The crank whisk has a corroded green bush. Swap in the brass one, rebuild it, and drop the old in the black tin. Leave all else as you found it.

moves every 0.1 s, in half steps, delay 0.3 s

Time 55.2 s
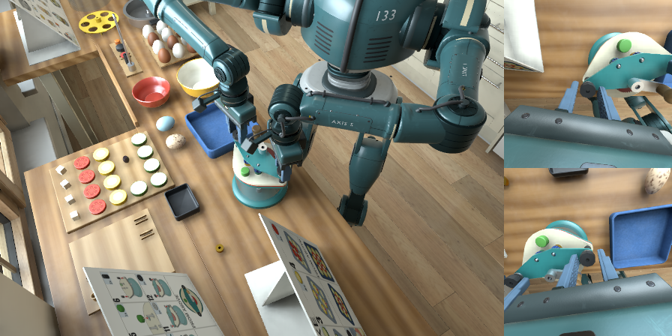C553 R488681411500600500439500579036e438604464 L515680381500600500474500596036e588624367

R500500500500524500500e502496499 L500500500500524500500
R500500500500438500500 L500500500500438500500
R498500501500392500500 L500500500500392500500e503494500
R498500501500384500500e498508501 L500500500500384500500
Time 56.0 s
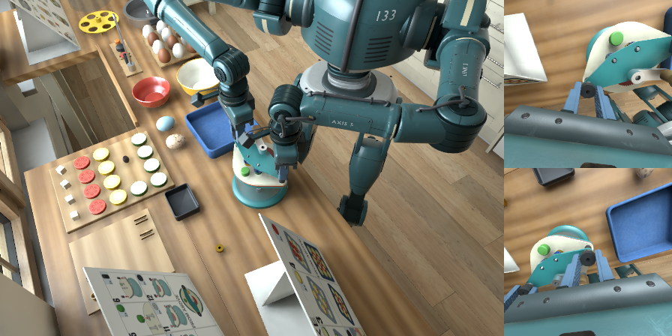C553 R488681411500600500457500590027e438603464 L514680381499600500494500600025e588624367

R498500501500382500500 L501500502502384499500
R498500501500400500515 L501500502500400500510
R498500501500478500509 L501500502500476500500
R500498500500560500500 L500498500500560500500e498494501
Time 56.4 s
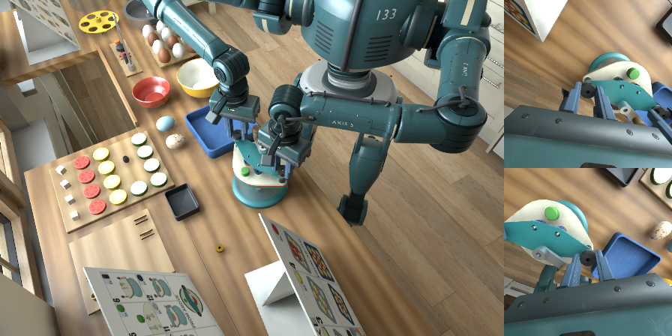C553 R488681411501600500402501518027e438604463 L514680381500600500416499554025e588624367

R502500499500606500500e504496502 L499498498500606500500
R502500499500616500500 L500498500500616500500
R502498499500616500500 L500498500500616500500
R501500502500616500500e505492496 L500502500500616500500
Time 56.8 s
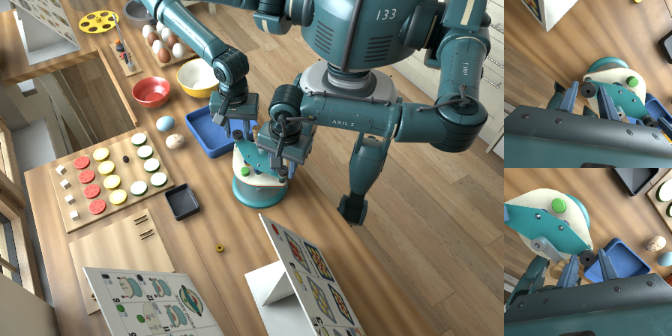C553 R488681411501600500402501518036e437606464 L515681381500600500416500554035e588624367

R500500500500616500500 L500502500500616500500
R500500500500616500500 L500500500500618500500
R498502501500614500500e504490499 L500500500500616500500e500500500
R498500501500602500488 L500500500500600500488
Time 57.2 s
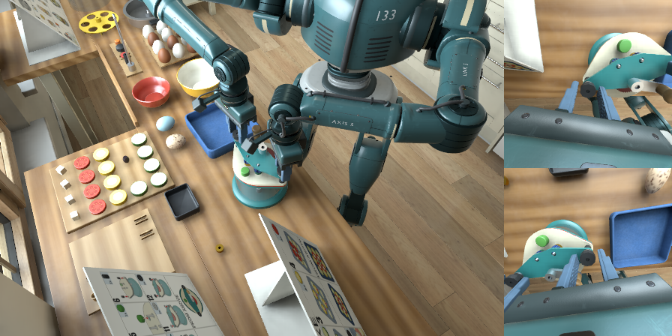C553 R488681411501600500448500586036e438604464 L514680381500600500484500599035e588624367

R500498500500524500500 L500500500500522500500
R500500500500440500500 L500500500500440500500
R501500502501392502500e499506498 L500500500500394500500e499494498
R501500502501384502500 L500500500500384500500
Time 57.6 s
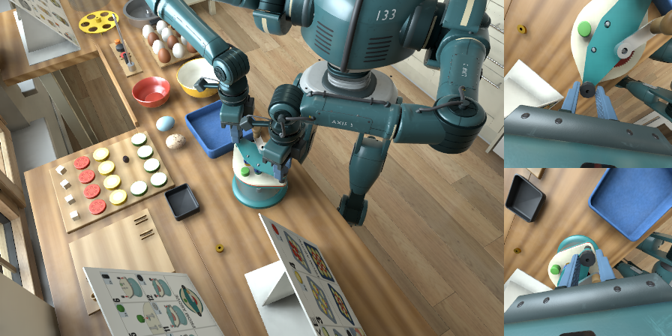C553 R488681411500600499519501598028e439602464 L514680381500600500554500584027e588625367

R501500502500382500496e498504501 L500500500500382500500
R501500502502382499500 L500500500500382500500
R500500503502384499500 L500500500500384500500
R500500503500384500500e498508501 L500500500500384500500e498494501
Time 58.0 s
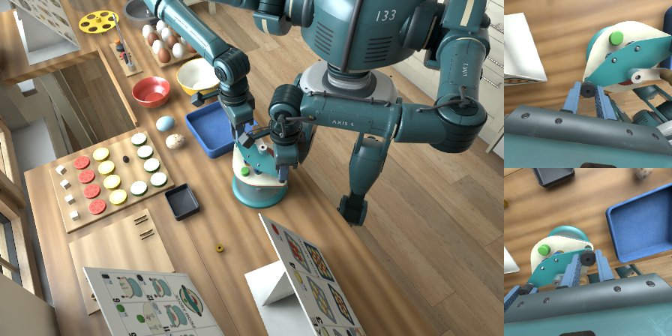C553 R488681411500600499448500585027e438603463 L514680381500600500484500599027e588624367

R500500503500382500500 L500500500500384500500
R500500503500398500515 L500500500500400500515
R500500503501476502509 L500500500500476500509
R500500500500560500500e503492497 L500500500500560500500
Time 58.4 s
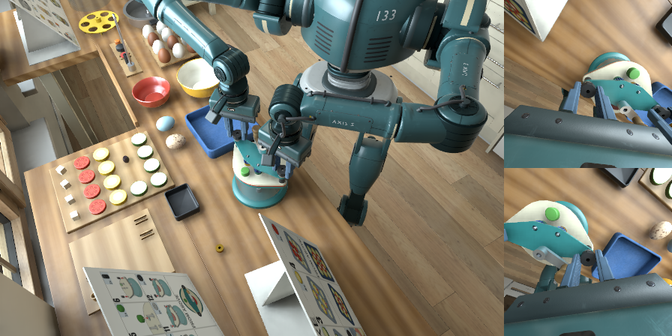C553 R488681411500600499402500519027e438605464 L514680381499600500416499554027e588624367

R500500500500606500500 L500500500500606500500
R500500500500616500500 L500500500500616500500e500500500
R500500500500616500500 L500500500500616500500
R500500500500616500500e504490499 L500498500500616500500
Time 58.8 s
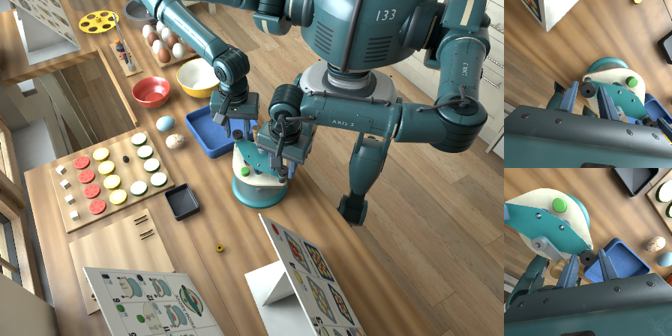C553 R488681411500600500402500518036e437605464 L514680381499600500416499554036e588624367

R500500500500616500500 L500500500500616500500
R500500500500616500500 L500500500500616500500e500500500
R500500500500614500500 L500500500500614500500
R500500500500606500500e504486499 L500500500500606500500
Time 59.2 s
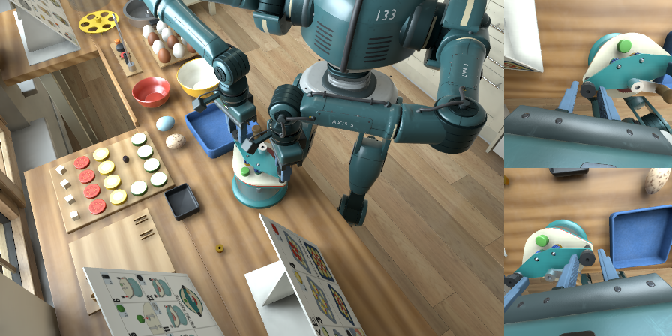C553 R488681411500600500447500585036e438604464 L514680381500600500483500599036e588625367

R500500500500568500500 L500500500500568500500
R500498500500528500500 L500500500500528500500
hold
hold
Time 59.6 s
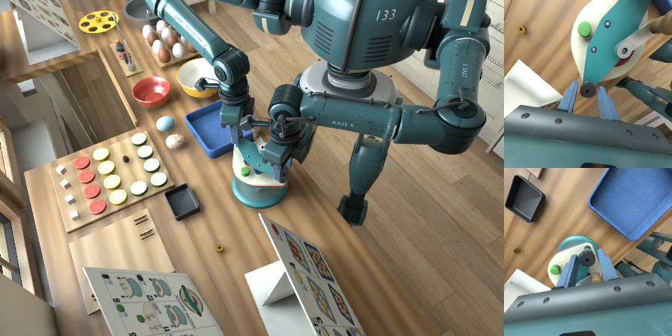C553 R488681411500600500522500598036e439602463 L515680381500600500557500582036e588625367

R502500499500454500487 L500500500500454500488
R502502499500408500500e499504498 L500500500500408500500e500492500
R499502498500384500500 L500500500500386500500
R500502500500384500500 L500500500499386498500
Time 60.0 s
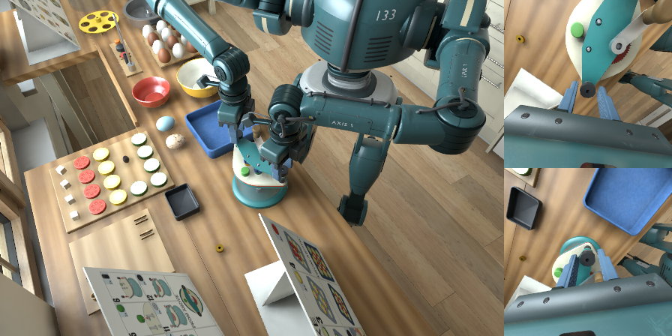C553 R488680411500600500527500596036e439601464 L515680381500600500561500579036e588625367

R500502500500384500500 L500500500499384498500
R500502500500384500500 L500500500500382500496e500498500
R500502500500384500500 L500500500500384500500
R500502500500386500500e498506501 L500500500500386500500e500494500
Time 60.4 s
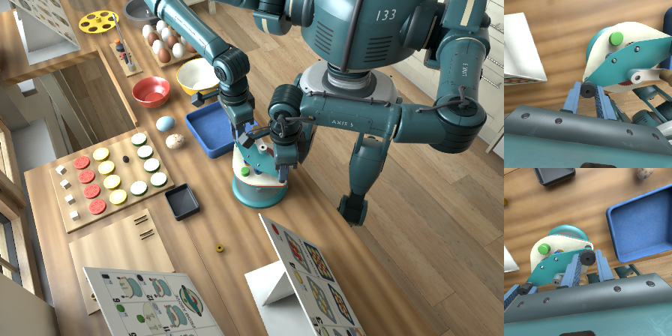C553 R488680411500600500447501585027e438603464 L514680381500600500483500599027e588625367

R500502500500384500500 L500502500500384500500
R500502500500392500500 L500500500500392500500
R500498500500430500500 L500496500500428500500
R500494500500474500500 L500492500
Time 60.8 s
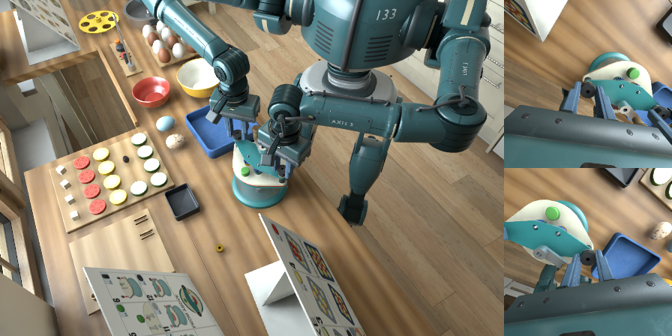C553 R488680411500600500402501518027e438605464 L514680381500600500416500554027e588624367

L500494500500496500500
hold
R499500498500500500500 L500500500
hold
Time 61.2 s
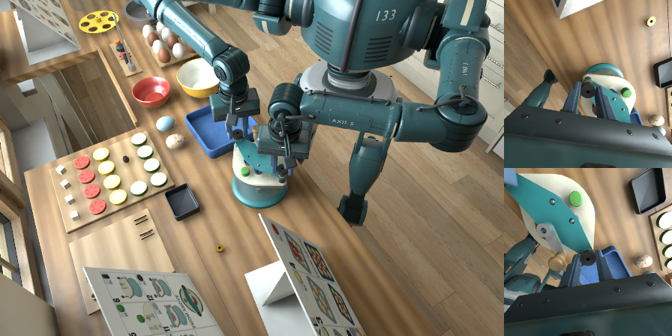C553 R488680411500600500403500477027e437606464 L514680381500600500401500515027e588624367

R500500500
R500496500 L500496500
R500482500 L500482500
R498464501e505482506 L502466499e501476504
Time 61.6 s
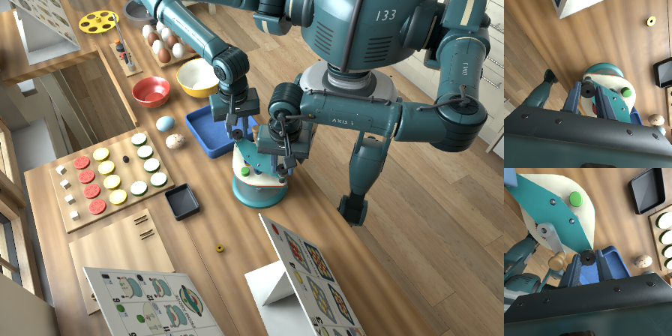C553 R488680411500600500403500477027e437606464 L514679381500600500401500515027e588624367

R491450505 L509456492
R476452509 L523460483
R453492506 L545490467
R433540501 L562526456
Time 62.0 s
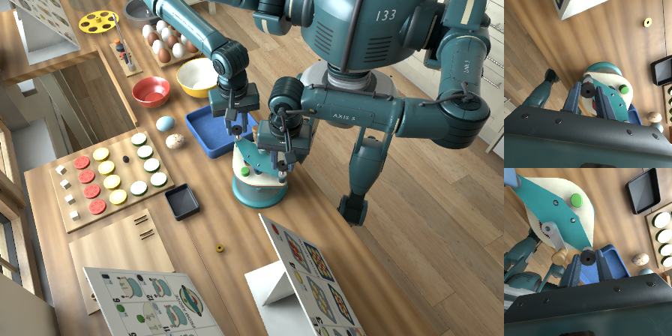C553 R487675411500600500403500477027e437604465 L515674381500600500401500516027e588622367

R430576491501500502500 L556564458
R433590483 L542586470
R438594479e495522497 L529600481e525544495
R441596479e494542490 L520604486e516546497
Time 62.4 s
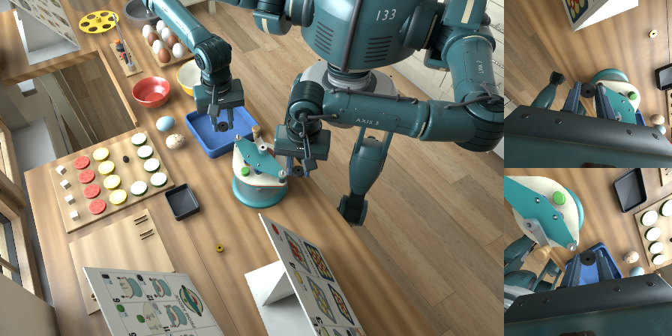C553 R479674412501600500403501477027e435607473 L523673375499600500401499516027e597621364

R442594478 L517602489e511550501
R446592483 L512596490e510544502
R466582487 L508582494
R482572494e500540484 L505568496
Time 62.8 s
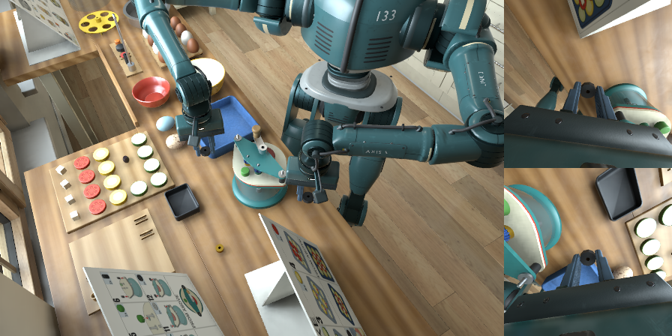C553 R464696407500600500403500477027e434615472 L530696370500600500401500516027e604630363

R495554497e501534486 L501550502
R500536500e501522492 L500534500
R500518500 L500518500
R500506500500500500500
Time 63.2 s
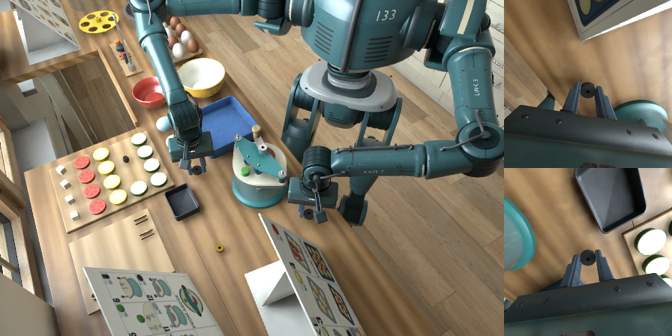C553 R458711405500600500403500477027e434623468 L532711368500600500401500516027e605639364

hold
hold
R499500498500500500500
hold
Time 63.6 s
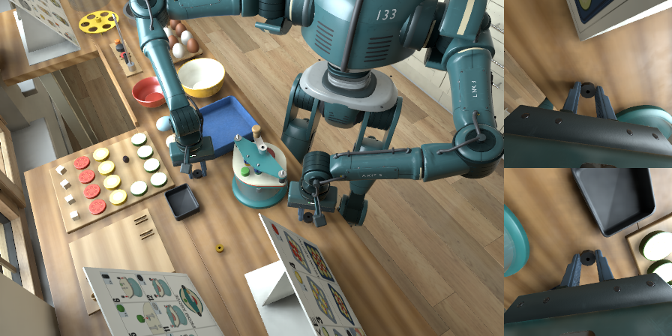C553 R458715405500600500403500477027e434625467 L532715368500600500401500516027e604641364

hold
hold
R500502500500500500515 L500502500500500500515
hold
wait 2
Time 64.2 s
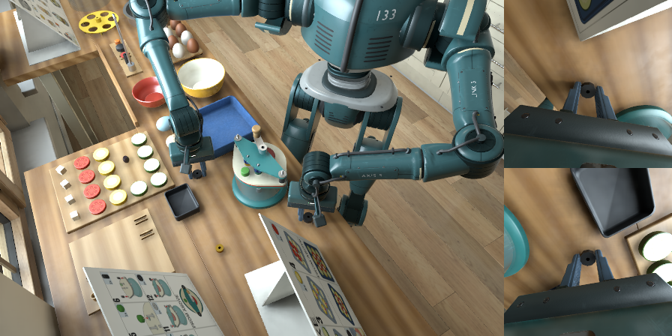C553 R458715405500600500403500477027e434625467 L532715368500600500401500516027e604641364

R500498500 L498498501
R501482502 L498482501
R501462502 L500458500
R501452502 L498436501500494500500
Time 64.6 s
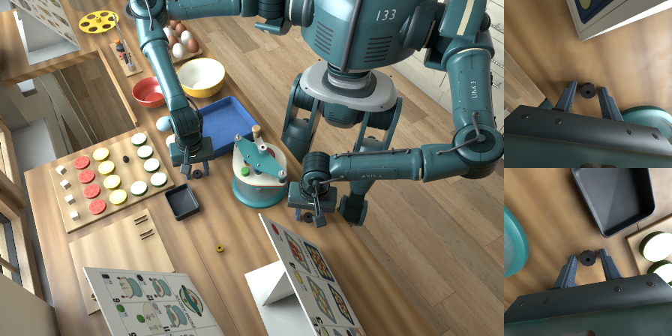C553 R458716405500600500403500477042e434625467 L532716368500600500401500516042e604641364

R501454502 L494426505500488500530
R500470500503500500500 L485414510500478500500
L479402515502466499500e483448499
R500498500 L476394521502458499500
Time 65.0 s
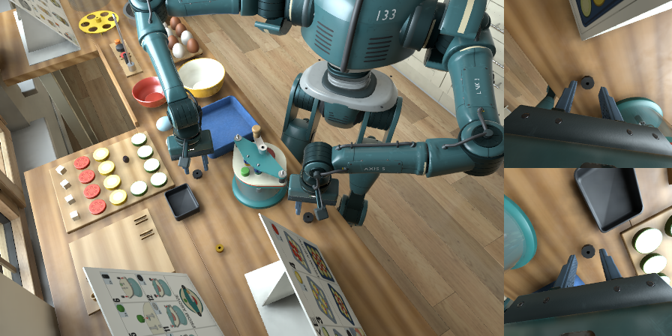C553 R458708405500600500403500477042e433624470 L532706369500600500401500513042e605638363

R500500500 L474394522499456498500
L469398526499456498500
L462404529500454500500
L447434542500454500500e443460519
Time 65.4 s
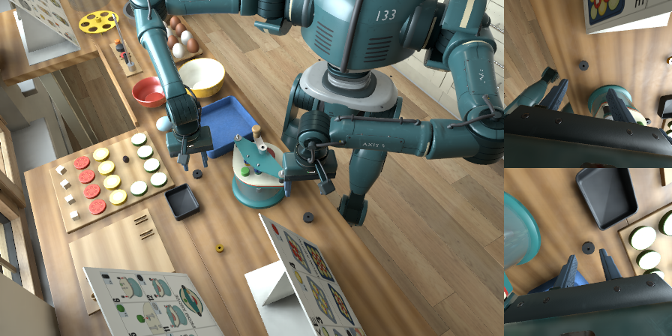C553 R458705405500600501403500477042e433622470 L527686372500600500401500488072e602628363

L428466558500452500500e422470529
L421502564500454500500
L421524561500458500500
L436532551500466500500
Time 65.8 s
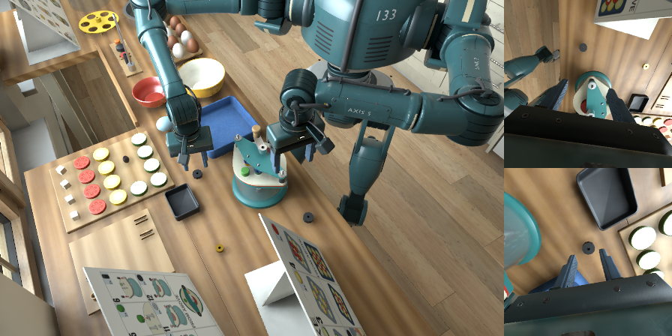C553 R458705405500600501403500477042e433622470 L518668380500600500410500457072e593618366

L456528537500474500500
L476518521498484501500
L490508506
hold
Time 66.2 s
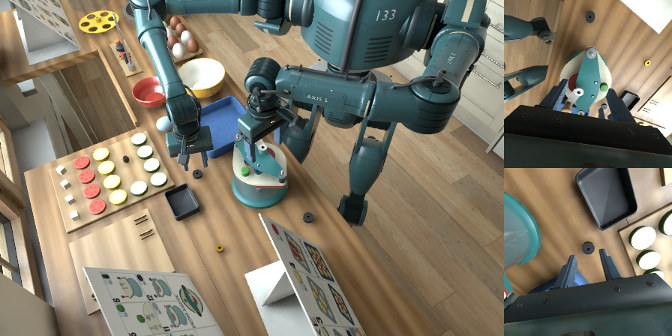C553 R458705405500600501403500477042e433622470 L503673392501600500426501433072e577618373

L500500500
hold
hold
hold
hold
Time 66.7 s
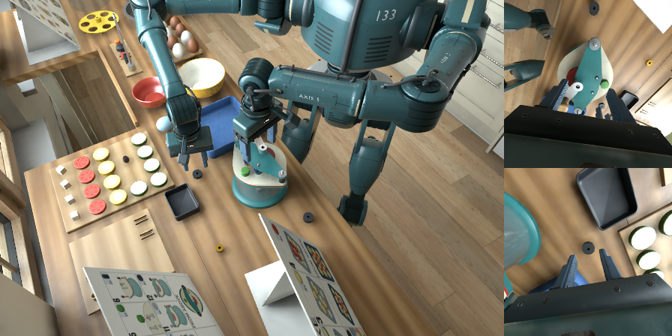C553 R458705405500600501403500477042e433622470 L501674394500600500429500430072e573619375

hold
L501522502
L503544500501500502500
L503554500
L500546500
L500526503
hold
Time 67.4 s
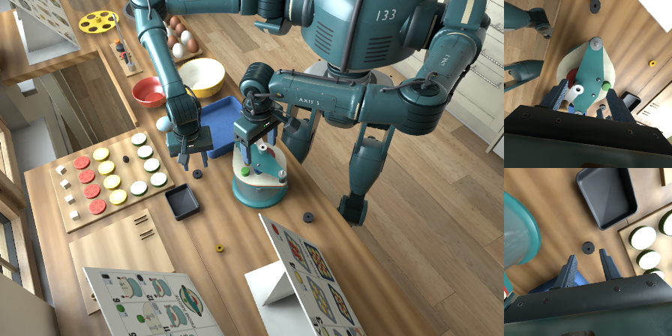C553 R458705405500600501403500477042e433622470 L501679394500600500429500430072e574622375

L500500500
L502500499500500500482
hold
L500500500
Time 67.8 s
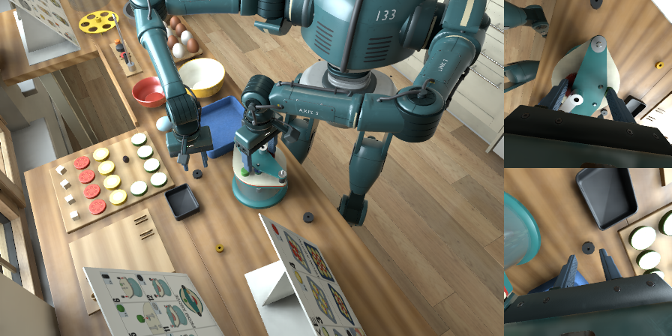C553 R458705405500600501403500477042e433622470 L501685394499600500429500430072e574625374

hold
hold
hold
hold
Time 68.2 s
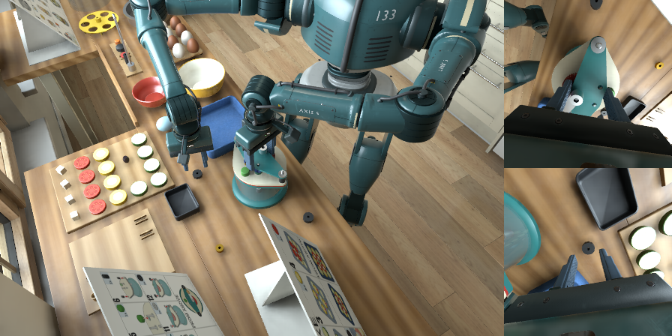C553 R458705405500600501403500477042e433622470 L501685394499600500429500430058e574625374

hold
L500484500
L500468500e498476501
L500458500
R503496500500498500487 L502456499500502497500
R510478497500494500500 L507448496
R522456492500488500500 L518444493500500500500
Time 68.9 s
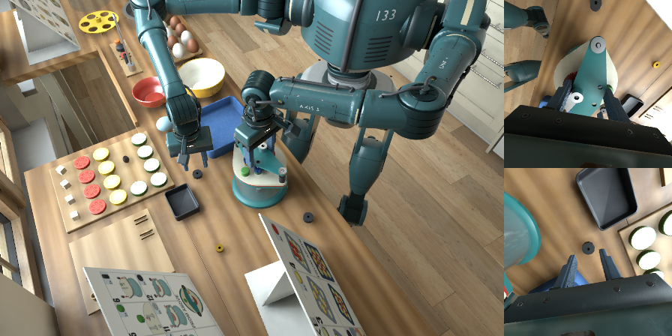C553 R458705405500600501403500477042e433622470 L501682394500600500429500430058e574623374

R535432489499480498500 L542452485
R548420486499474498500e505466488 L563466476
R560418481500470500500 L575476471
R571428479500468500500 L576480472
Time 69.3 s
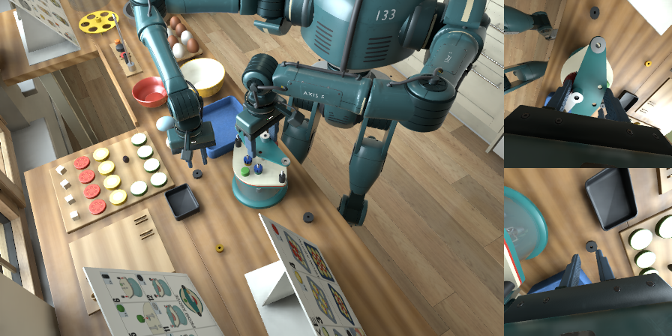C553 R461699404500600501404500471029e433621470 L504670393500600500428500430058e575618374

R583444474500468500500 L578482471
R590460471500470500500 L576480472e574490479
R593474471500470500500 L576480472e574484485
R590484474500474500500 L576480472
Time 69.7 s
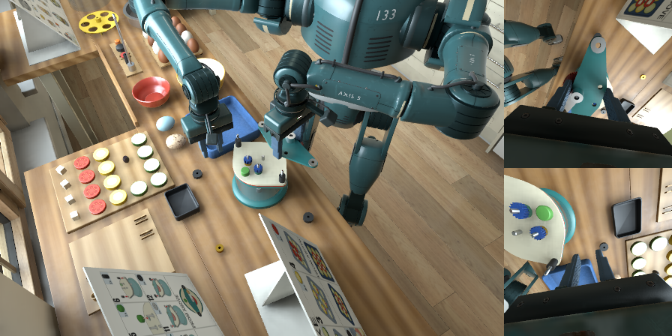C553 R474683400500600500413500451029e435614465 L519665387500600500428500430058e589616367

R573490478500480500500 L576480472
R552492485500486500500e525486458 L572482473
R528496492499492498500 L559484479
L544488484
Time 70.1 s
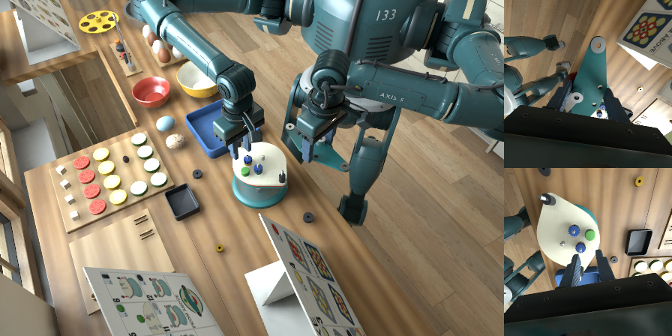C553 R493678394499600500425499434029e441609450 L535661381500600500428500430058e606613364

L522492492
hold
hold
L500500500
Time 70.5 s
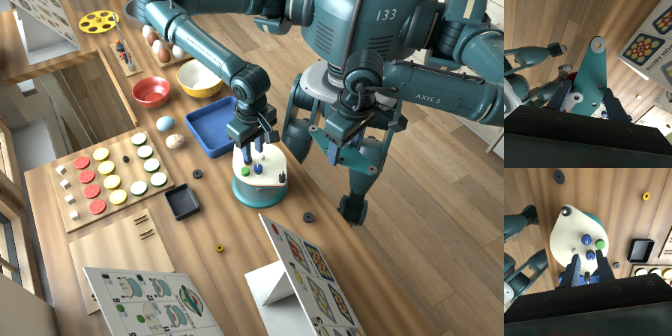C553 R498677393500600499428499431029e445608445 L547659377500600500428500430058e619613363

hold
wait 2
R502502496500490500500
R503504495500480500500
R506506492501472502500
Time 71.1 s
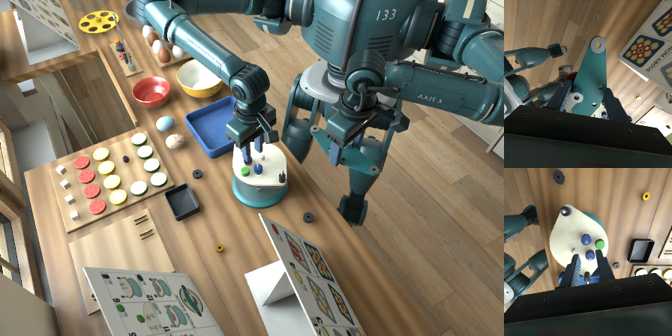C553 R498677393500600499428500431029e444608445 L547658377500600500428500430058e620613363

R508506491503466500500
R509506492502464499500
R509508492500464500500
R508508491500462500500
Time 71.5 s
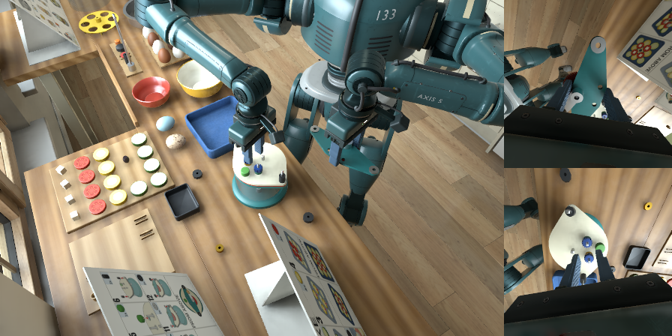C553 R499678392500600500439500420029e445608443 L547659377500600500428500430058e620613363

R508510491500464500500
R506522495500474500500
R503536497500484500500e505508490
R502544499500492500500e505516488
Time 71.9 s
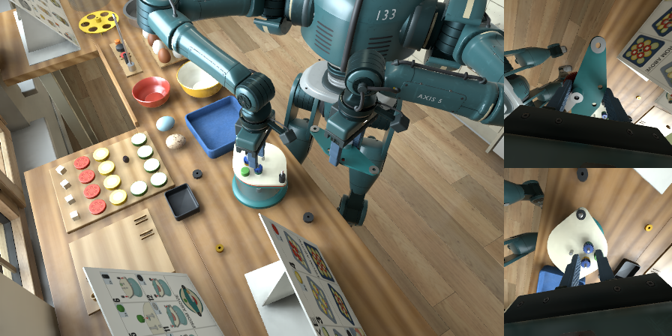C553 R500680390500600500463500407029e446610441 L547659377500600500428500430058e620613363

R500540500e502516493
R500526500
hold
hold
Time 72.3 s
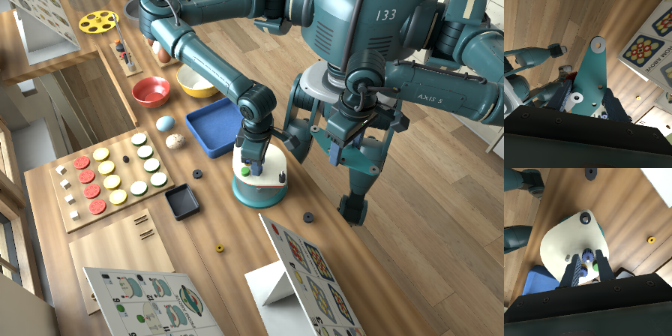C553 R501686389500600501473500404029e447613438 L547658377500600500428500430058e620613363

R500500500500500500488
hold
hold
hold
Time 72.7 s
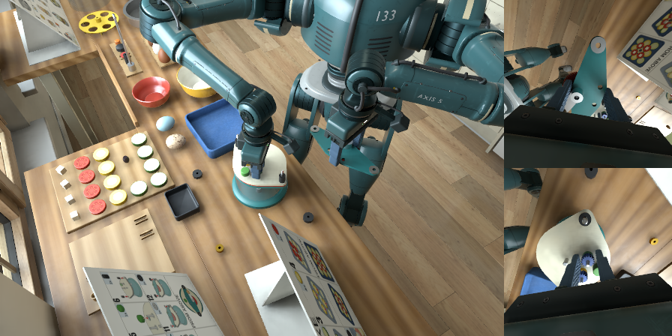C553 R501689389500600500473500404028e447614438 L547658377500600500428500430058e620613363

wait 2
R501478502
R501454502
R500440500
R499440498
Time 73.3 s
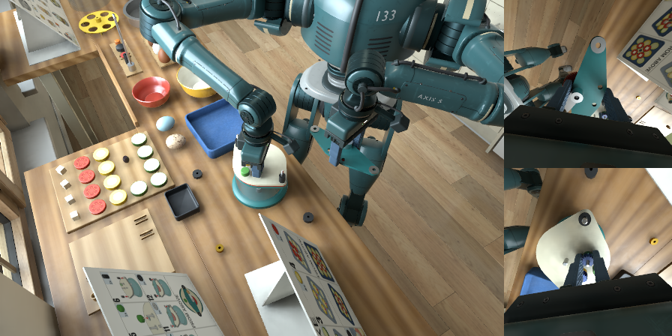C553 R501689389500600500473500404019e447614438 L547659377500600500428500430058e620613363

R488442492
R471450485
R443476470
R419508456
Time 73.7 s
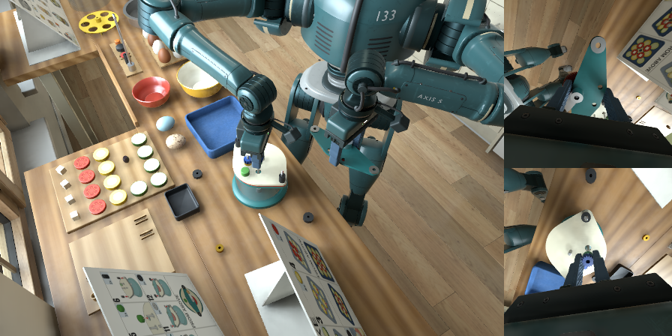C553 R501679389500600500473500404019e447609440 L547659377500600500428500430058e620613363

R413542456500500500500
R425568461e492532499
R446590473e495540494
R462602480e501542486
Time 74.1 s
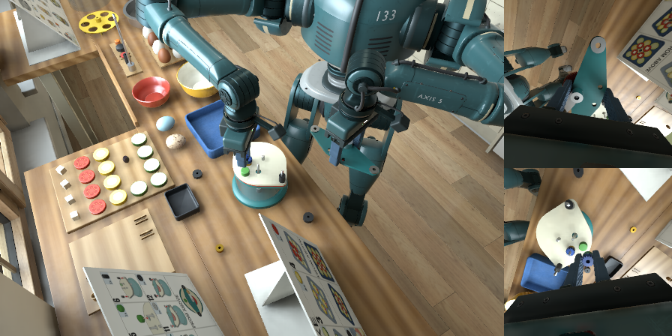C553 R490673383500600500473500404019e445609443 L547658377500600500428500430058e620613363

R471610485
R476604487
R482594491
R492578496
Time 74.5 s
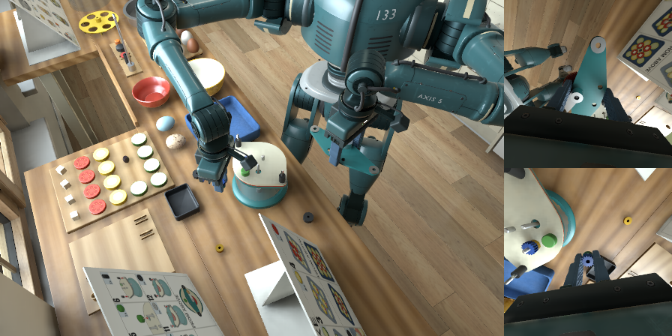C553 R478691377500600501473501404019e444617442 L547659377500600500428500430058e620613363

R499554498
R500536500
R500518500
hold
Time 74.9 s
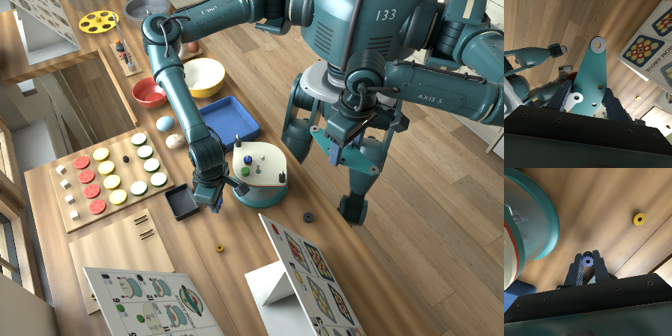C553 R474710375500600501473501404019e446627438 L547659377500600500428500430058e620613363

hold
R500502500500500500517
hold
hold
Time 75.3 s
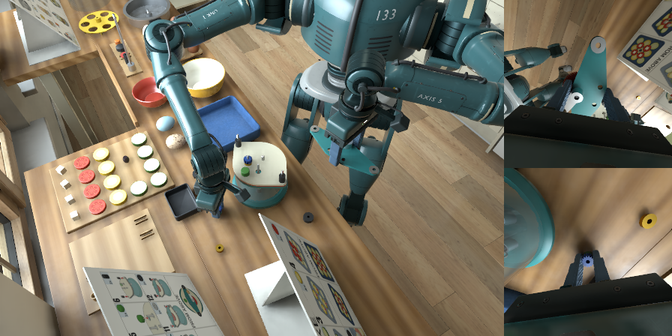C553 R474715375500600500473500404019e446629438 L547658377500600500428500430058e620613363

hold
hold
hold
R500488500
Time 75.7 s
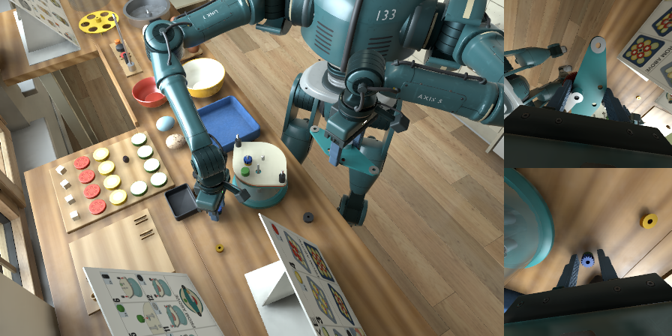C553 R474715374500600500473500404035e446630438 L547659377500600500428500430058e620613363

R500468500
R502452493
R503448482
R506458458
R509480430
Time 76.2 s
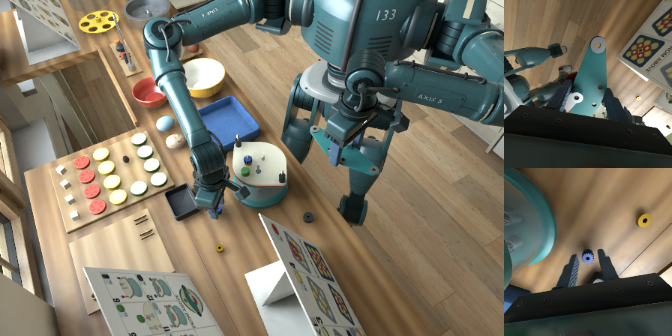C553 R474712374500600500473500404036e446628438 L547659377500600500428500430058e620613363

R510494413
R510500410
R509500424
R508502444
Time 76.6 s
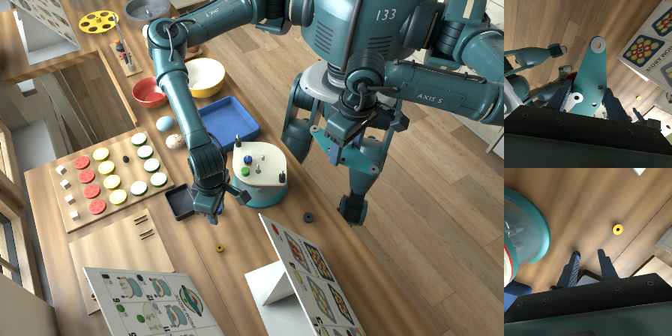C553 R476704364500600500473500404036e450626433 L547658377500600500428500430058e620613363

R504502465
hold
R500500497
hold
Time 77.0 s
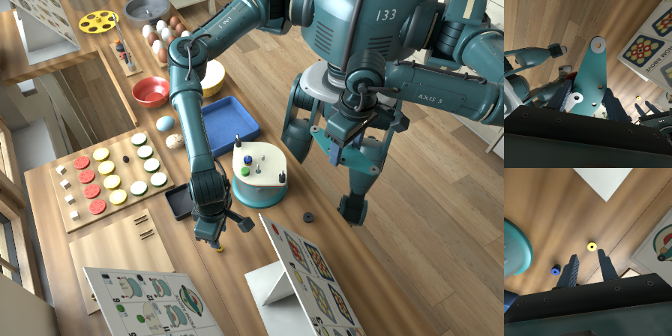C553 R477704350500600501473501404036e462630421 L547659377500600500428500430058e620613363

R499500498
hold
hold
hold
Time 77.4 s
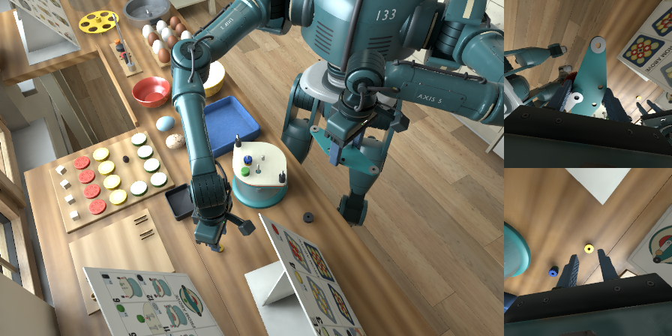C553 R478704348500600500473500404036e464630420 L547658377500600500428500430058e620613363

R499522498
R496544498
R497552500
R497544500498500501500
R499526498
